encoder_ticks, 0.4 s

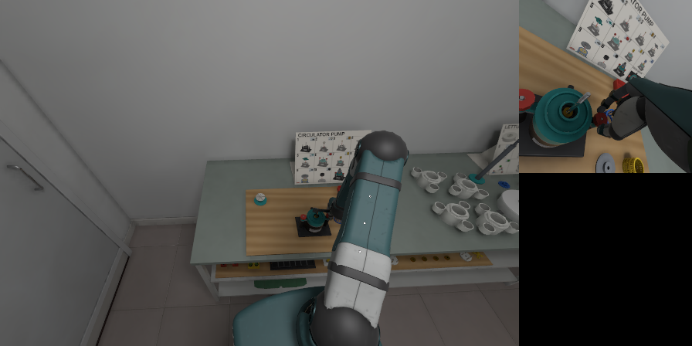R joints 32 57 114 -28 0, 498 -258 872, -1 0 -100, 85 -53 -1, 6, tips 6 32 124, 23 62 125, 6 44 76. Torso joints 787. Camera 18 159 1739, 67 -12 -73, -18 -98 0
2414,2695,3348,1732,2046,6,6,32,124,23,62,125,6,44,76,787

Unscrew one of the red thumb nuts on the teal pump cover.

2414,2696,3346,1733,2046,2,-2,33,124,30,59,125,6,44,75,787
